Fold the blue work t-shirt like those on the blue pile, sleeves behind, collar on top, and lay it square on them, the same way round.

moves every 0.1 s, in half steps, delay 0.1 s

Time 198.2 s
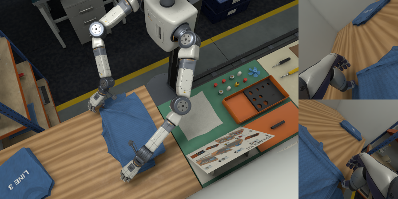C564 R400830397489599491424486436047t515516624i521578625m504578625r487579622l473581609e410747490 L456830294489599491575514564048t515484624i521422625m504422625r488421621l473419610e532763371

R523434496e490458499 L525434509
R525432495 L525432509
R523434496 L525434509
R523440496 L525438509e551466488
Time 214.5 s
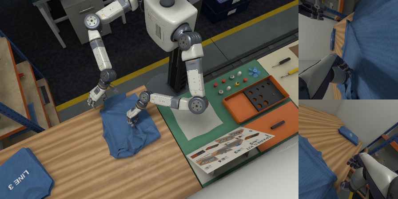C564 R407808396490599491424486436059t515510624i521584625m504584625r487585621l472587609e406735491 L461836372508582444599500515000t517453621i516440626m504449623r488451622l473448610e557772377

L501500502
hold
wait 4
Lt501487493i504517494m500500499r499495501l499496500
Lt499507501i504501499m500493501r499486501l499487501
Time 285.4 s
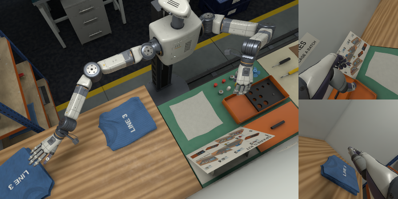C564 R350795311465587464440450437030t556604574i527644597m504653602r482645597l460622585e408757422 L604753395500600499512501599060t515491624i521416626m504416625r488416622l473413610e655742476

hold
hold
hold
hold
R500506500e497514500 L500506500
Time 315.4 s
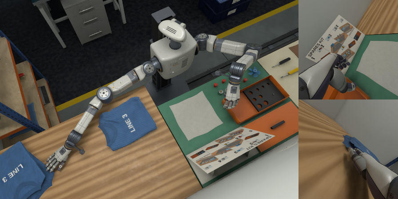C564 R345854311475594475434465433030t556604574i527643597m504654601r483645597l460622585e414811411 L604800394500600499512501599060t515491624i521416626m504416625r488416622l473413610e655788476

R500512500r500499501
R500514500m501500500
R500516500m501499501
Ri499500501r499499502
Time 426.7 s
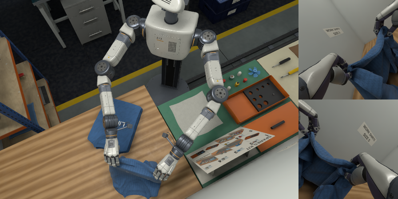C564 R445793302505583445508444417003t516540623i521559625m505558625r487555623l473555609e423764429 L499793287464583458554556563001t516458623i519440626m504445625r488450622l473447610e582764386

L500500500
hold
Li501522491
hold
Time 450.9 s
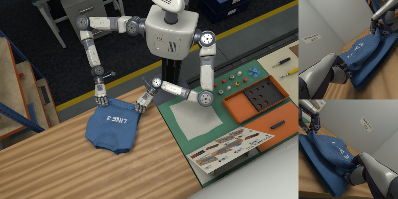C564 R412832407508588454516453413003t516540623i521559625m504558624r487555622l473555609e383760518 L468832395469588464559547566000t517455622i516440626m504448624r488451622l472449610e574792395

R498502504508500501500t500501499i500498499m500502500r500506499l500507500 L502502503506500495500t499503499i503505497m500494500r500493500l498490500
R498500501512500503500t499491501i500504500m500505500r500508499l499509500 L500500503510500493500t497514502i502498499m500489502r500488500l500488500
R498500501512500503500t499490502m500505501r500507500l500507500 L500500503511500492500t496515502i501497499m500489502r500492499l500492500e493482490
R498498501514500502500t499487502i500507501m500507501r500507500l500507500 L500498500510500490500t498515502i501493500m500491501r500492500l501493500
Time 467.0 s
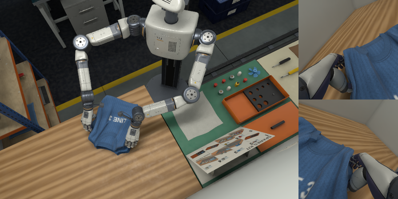C564 R396833368514599494465499406064t514509625i520592626m504585625r488583622l472585609e387754470 L455833345485599504523500597069t514493624i521405626m504412625r488413622l473411609e548778393

R518504494 L485502504
R518506494 L487504502
R516506495 L486504505
R518506497 L487502502
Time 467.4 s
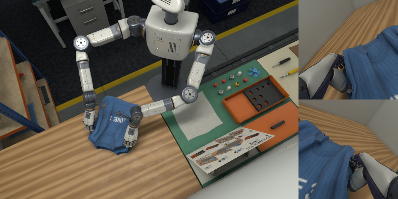C564 R399833368514599494465499406064t514509625i520592626m504585625r488583622l472585609e387754469 L452833346485599503523500597070t514493624i521405626m504412625r488413622l473411609e545778394

R515506496 L490502503
L493502500
hold
hold
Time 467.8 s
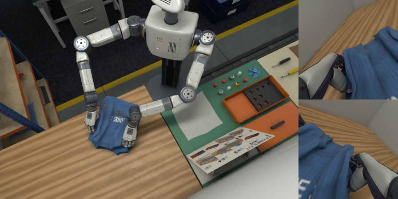C564 R401833367514599494465499406064t514509625i520592626m504585625r488583621l472585609e387755468 L451833346485599503523500597070t514493624i521405626m504412625r488413622l473411609e543778395

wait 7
R498500501 L503498498t501501500
R494496502t501495500i501502500m500505501r500505501l500505499 L508494497t501504500i500498499m500496500r500496500l500496499
R491492502t501489500i501506500m500511501r500512500l500510497 L509490496t501510500i500497499m500491500r500491500l500492497
R488488504t501486500i500507500m500513500r500515500l500510497 L510490497t500512500i500496500m500490500r500489500l500491496
R484490505t501489500m500511500 L515492496m500493500r500492500l500494497e515490494
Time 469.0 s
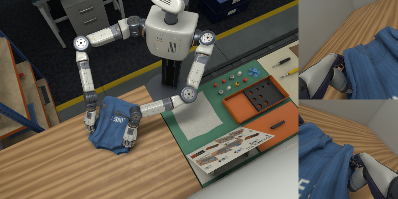C564 R401832367515599494465500406073t515504625i521595626m504590626r488589622l472591608e387754469 L452832346485599504523500597077t515497625i521403625m504408625r488408622l472407608e545778394

R478492507t500493499m500505500l500504498 L520494493
R476496508t500498500l500503499 L521494492
R476496508r500497500l499500500 L522496493
R475496506t500505501i500497500m500499499r500495500l500499501 L522496493
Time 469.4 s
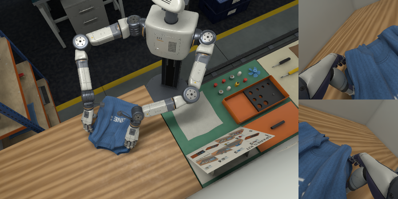C564 R397830368515599495465500406092t515493624i521599626m504600626r488599622l473597606e387753471 L455831345485599504523500597090t515506624i521401626m504401625r487401622l473404606e548777393

R475494506t500511502i500495501m500498500 L522496493
R476494508t500514502i500493501m500496500 L522496493
R476494508t500496499i500503500m500501500r500505500l500504498 L521494494
R472492509 L525490494
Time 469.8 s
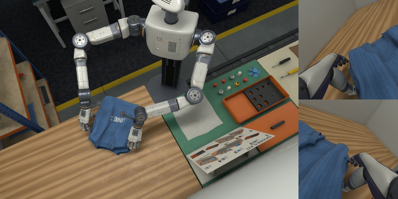C564 R392829370515599495466500406078t515503626i521594626m504597625r488595622l473594607e386753473 L459830344485599504523500597090t515506624i521401626m504401625r487401622l473404606e552777391

R467490510 L528488491
R464486509i500501499 L532486489
R464486509 L533484490
R466486511 L533484490
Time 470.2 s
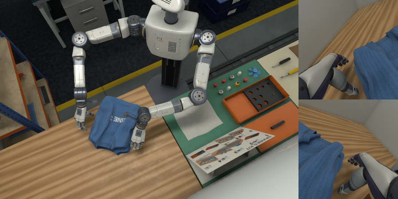C564 R386827372515599495465500406089t515495625i521599626m504599625r488600622l473597606e385753476 L465828342485599504523500597090t515506624i521401626m504401625r487401622l473404606e558776390

R467488512 L530486490
R478492507 L520492493e518490494
hold
hold
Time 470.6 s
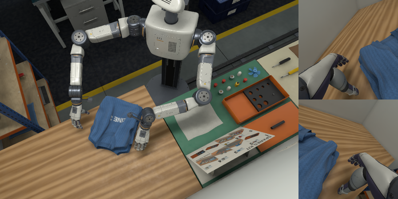C564 R380825374515599494465500406090t515494625i521599625m504599625r488600622l473598606e384753478 L471825340485599503523500597090t515506624i521401626m504401625r487401622l473404606e564775389

hold
hold
R518484494500488500500t500497499i500503500m500503500r500503500l499504498 L483484510500512500500t500502500i500498500m500497500r500497500l499495498
R536468485499476498500 L466468521501524502500
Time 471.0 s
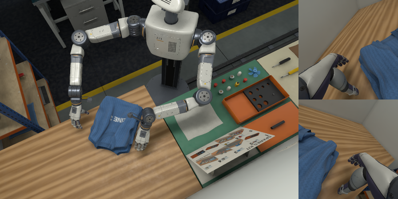C564 R380825374515599495466500406090t515494625i521599625m504599625r487600622l473598606e384753478 L471825340485599504523500597091t514506624i521400626m504401625r487400622l473404606e564775388

R547458480499468498500t500498500m500502500e504490485 L454458525500532503500
R546464481500470497500e504488482 L457464522500530503500
R546476481 L457478520501520502500
R546494485500492497500 L456494518
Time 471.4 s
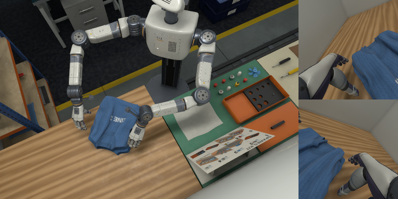C564 R389818370517599497485500401096t515492624i521602625m504602625r487603622l472600605e385751476 L462818345485599507542500591095t514508624i521399626m504398625r487398622l472400605e561772388

R545504487500498500500 L455502513
R545506487 L457504512
R546504485 L457504512
R545504486 L460504513
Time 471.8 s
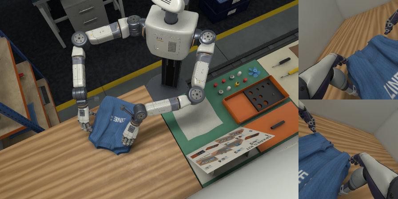C564 R399818367517599498487500401095t515492624i521602625m504602625r487603622l472600605e386750472 L452818348485598508544500590095t514508624i521399626m504398625r487398622l472400605e551771390

R546506485 L458506514
R543506488 L460506513e461492512
R528516491 L472516509
R512524496e503504490 L487522502
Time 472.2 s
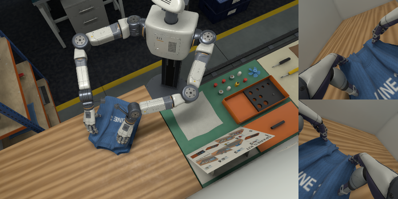C564 R407819365517599498487500401095t515492624i521602625m504602625r487603622l472600605e387750469 L445819350485598508544500590095t514508624i521399626m504398625r487398622l472400605e545771392

R503532500e504508492 L498532501
R503530500e502504493 L498530501
R500524500e502508496 L500526500e498504501
R497516500 L502518499
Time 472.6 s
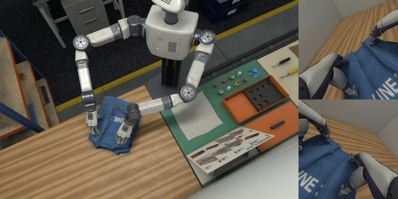C564 R408825364517599498487500401095t515492624i521602625m504602625r487603622l472600605e388751467 L444825351485598508544500590095t514508624i521399626m504398625r487398622l472400605e543773393

R497512500 L503512498
R498514501 L504512499
R498512501 L504512499
R496512501 L504512499
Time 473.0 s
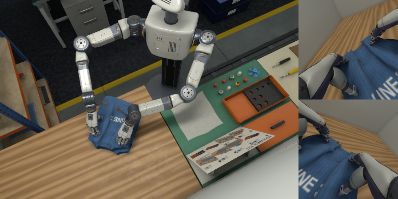C564 R407827364517599498487500401095t515492624i521602625m504602625r487603622l472600605e388753466 L445827350484598508544500590095t514508624i521399626m504398625r487398622l472400605e543773393

R496508501 L500508500
L500504500
hold
hold
hold
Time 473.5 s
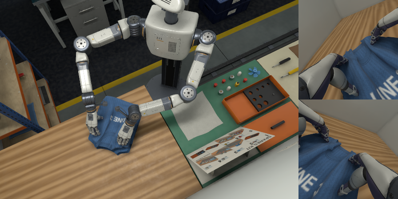C564 R406829365517599498487500401095t515492624i521602625m504602625r487603622l472600605e388754466 L445829350484598508544500590095t515508624i521399626m504398625r487398622l472400605e543774393

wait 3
R500502500 L502502499
R496506501 L505506496m500501500
R491508502 L508508497
R488506504 L510506497
R488504504 L512504496
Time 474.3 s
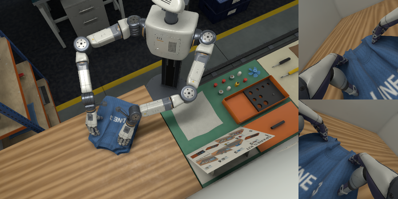C564 R405829365517599498487500401095t515492624i521602625m504602625r487603622l472600605e388754467 L446829350484598508544500590095t515508624i521399626m504398625r488398622l472400605e544775393

R490504503 L512502496
R490502503i500499500 L512502496
R490502503 L510502497m499500500
R488502504 L512502496
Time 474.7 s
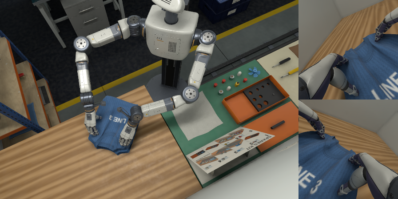C564 R403830365517599498487500401095t516492624i521602625m504602625r488603622l472600605e388755467 L448830349484598508544500590095t515508624i521399626m504398625r488398622l472400605e546775393

R488502504 L510502497t501500500
R487502502r500499499 L511502494
Rt499500500
L502502499
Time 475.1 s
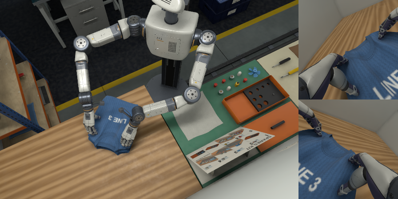C564 R401830366517599498487500401095t516492624i521601625m504602625r488602621l472600605e387755468 L451830349484598508544500590095t516508624i521399626m504398625r488398622l472400605e548775392

Lt499500500
Rt498500500r500500501
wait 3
L500502500
hold
Rt498501500r500501500 Lm500501501
hold
hold
Li500498500m500501500
Rr499500499 Lt500496501i500499500r500504500l500502501
Lt500491502i500502501
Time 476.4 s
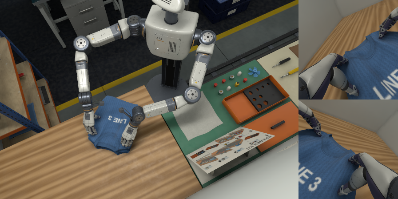C564 R401830366517599498487500401095t515492624i521601625m504602625r488603622l472600605e387755469 L451830349484598508544500590095t515508624i521398626m504398626r488398622l472400605e549775392

Li500503501m500502500
Rt499500500
Rr500500501 Lr500501500
R498494501 L499496498t499500500i500499500m500501500
R498480501 L500482500t500501500
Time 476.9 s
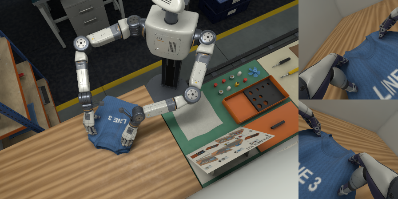C564 R401830366517599498487500401095t515492624i521601625m504602625r487603621l472600605e387755469 L451830349484598508544500590085t515500626i521401626m504398625r488401622l472403606e549775392

R500468500 L500468500t500502500
R502462499 L500462500
R490464503t501500500 L512462496t500507498i500497499m500499500r500496500l500496498
R461466512e492486519 L538468487e538480484
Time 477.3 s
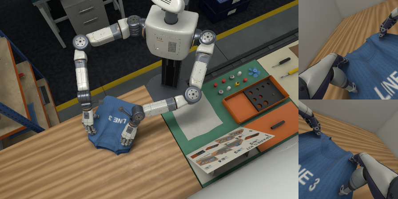C564 R401825366517599498487500401095t514492624i521601625m504602625r487603622l472600605e387753470 L451825349484598508544500590087t515502626i521401626m504399625r488402622l472403606e549773391

R436470518e490490530 L560470480
R428470521e489494526 L569470479
R427470522 L570470480
R427470522 L570470480
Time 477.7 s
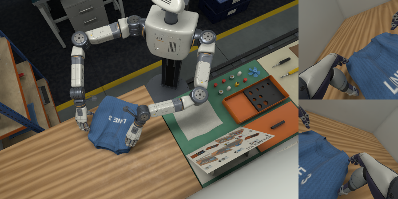C564 R391818369517599498487500401095t515492624i521601625m504602625r487603622l472600605e385751474 L460819346484598507543500590094t515508624i521401626m504398625r488398622l472399604e559770388

R440476517 L557476483
R466488511 L532486489
hold
hold
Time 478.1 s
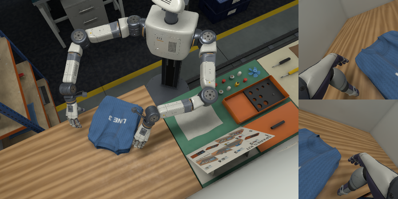C564 R379814373517599498487500401095t515492624i521601625m504602625r487603622l472600605e384751478 L471814342484598508543500590094t515508624i521401626m504398625r488398622l472399604e570768386

R499500498
R501500502 L500502503
R505508514500506500500 L488506517
R511520532500512500500 L471512534
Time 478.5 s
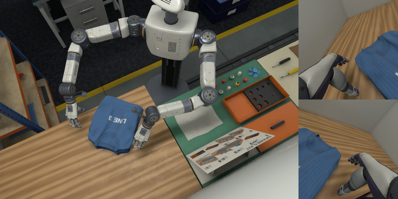C564 R379814373517599498486500401095t515492624i521601625m504602625r487603622l472600605e384751479 L471814343484598508543500590094t515508624i521401626m504398625r488398622l472399604e569769386

R512528543501514502500 L459514548
R512528546501514502500 L455514551e471504504
R513528545500514500500 L457516550
R515528544498516501500 L459516548
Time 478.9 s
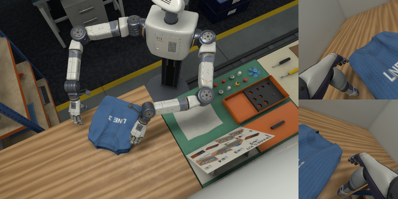C564 R381818380516599497478501402095t515492624i521601625m504602625r487603622l472600605e382751485 L464816351485598508544500590094t515508624i521401626m504398625r488398622l472399604e565770387

R514530545501516502500 L460516547
R514528542501514502500e494498532 L459516546
R512530529500510500500e498498517 L471518532
R510530510 L486522515
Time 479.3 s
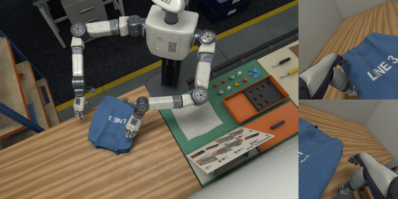C564 R384824389515599495468500405095t515492624i521601625m504602625r487603622l472600605e381751493 L456820360485598508544500590094t515508624i521401626m504398625r488398622l472399604e558772389

R507530500 L498524501
R506530495 L499526498
R506530498 L497524500
R504530499 L497524502
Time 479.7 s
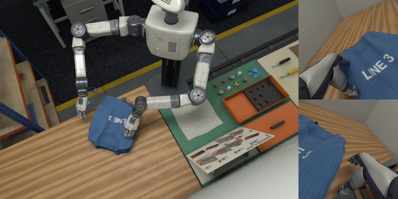C564 R386831390515599494466500406095t515492624i521601625m504602625r487603622l472600605e381753492 L454825362485598508543500590094t515508624i521401626m504398625r488398622l472399604e556775390

R506530498 L498522501
R506528498 L500522500
R512518496 L499516498
R514508495
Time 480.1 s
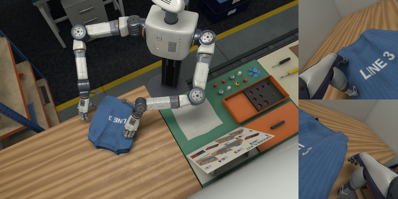C564 R387836390515599494466500406095t515492624i521601625m504602625r487603622l472600605e381754490 L454829362485599508544500590094t515508624i521401626m504398625r488398622l472399604e556777390

R518498494
R518496494
R518492494
R518490494
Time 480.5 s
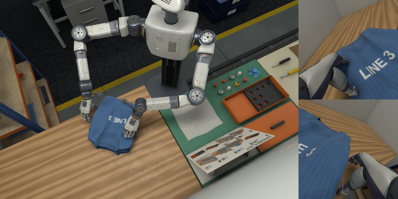C564 R391836388515599494466500406095t515492624i521601625m504602625r487603622l472600605e382755489 L454829362485598508544500590094t515508624i521401626m504398625r488398622l472399604e555777391

R518486494
R518484494
R516490495
R516496495
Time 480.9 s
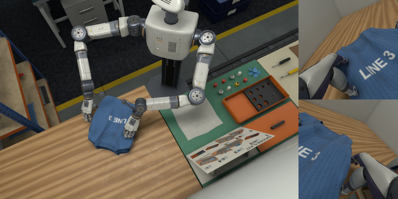C564 R394834388515599494466500406095t515492624i521601625m504602625r487603622l472600605e382754489 L454829362485598508544500590094t515508624i521401626m504398625r488398622l472399604e555777391

R518500494
R518500494
R518500494
R516500495
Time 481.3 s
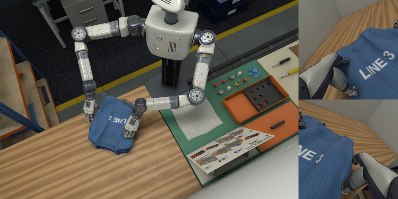C564 R397833386515599494466500406095t515492624i521601625m504602625r487603622l472600605e382755487 L454829362485598508543500590094t515508624i521401626m504398625r488398622l472399604e555777391

R518500494
R519502496
R518502494
R516500495
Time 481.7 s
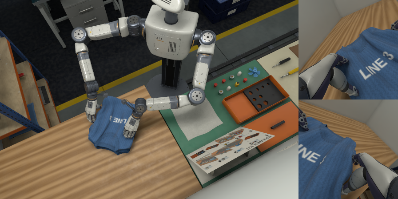C564 R400833385515599494466500406095t515492624i521601625m504602625r487603622l472600605e382755486 L454829362485598508543500590094t515508624i521401626m504398625r488398622l472399604e555777391

R510498497e501492492
R503494500i500501500
R492490503m501499500
R488488504m500499500
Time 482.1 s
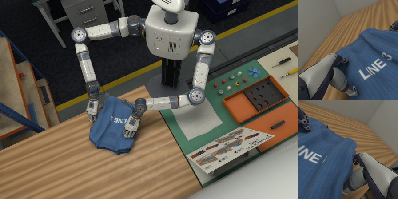C564 R402833385515599494466500406095t515492624i521602625m504602625r487603622l472600605e382754485 L454829362485598508543500590094t515508624i520401626m504398625r488398622l472399604e555777391

R481490504
R475490506i500499500
R469490508
R467490510
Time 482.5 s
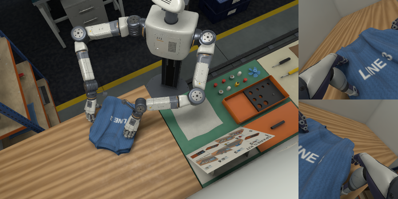C564 R399831386515599494466500406095t515492624i521602625m504602625r487603622l472600605e382753487 L454829362485598508543500590094t515508624i520401626m504398625r488398622l472399604e555777391

R469492508
R470490510
R473482508
R476472508
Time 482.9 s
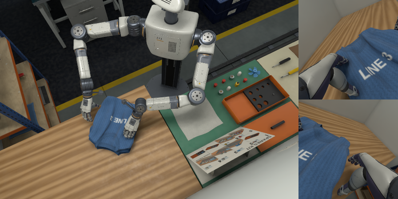C564 R393829388515599494466500406094t515492624i521601625m504602625r487603622l472600605e381752490 L454829362485598508543500590094t515508624i520401626m504398625r488398622l472399604e555777391

R478464507
R479464506
R485476504
hold
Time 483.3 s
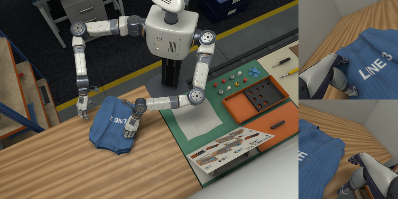C564 R388822389515599494466500406094t515492624i521601625m504602625r487603622l472600605e381751494 L454829362484598508543500590094t515508624i520401626m504398625r488398622l472399604e555777391

Lm500500499
hold
hold
R510494480500492500500
R520488460500484500500 Lm500500501
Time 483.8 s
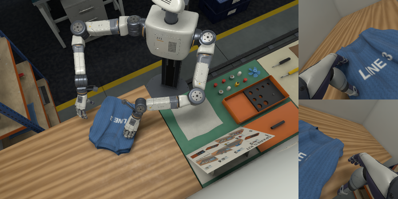C564 R387821389515599494466500406094t515492624i521601625m504601625r487603622l472600605e381751495 L454829362485598508543500590094t515508624i520401626m504398624r488398622l472399604e555777391

R528484447500480497500
R528484447500480497500
R527484450499480498500e512492449
R527484452499480498500
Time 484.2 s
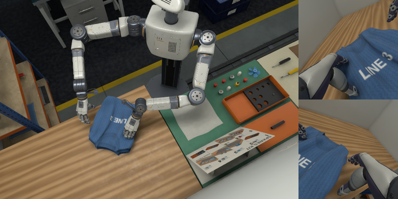C564 R393818379517599497479500402094t515492624i521601625m504601625r487603622l472600605e382750486 L454830362485598508543500590094t515508624i520401626m504398625r488398622l472399604e555777391

R532492463
R540502477500496500500
R546508485
R548508487
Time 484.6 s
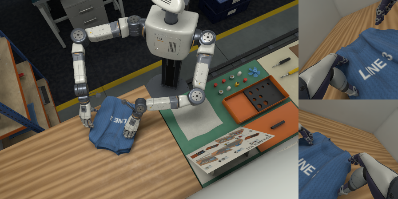C564 R400817373517598498486500401094t515492624i521601625m504601625r487603622l472600605e384749478 L454830362485598508543500590094t515508624i520401626m504398625r488398622l472399604e555777391

R548510487
R543512488
R528518491
R514524495e505504486
